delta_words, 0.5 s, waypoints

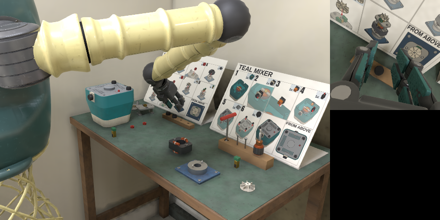R 48 498 1413, 39 72 57, 83 -1 -56, 37. Camera 1383, 0 35 94, 100 0 0

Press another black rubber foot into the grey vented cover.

R down 17
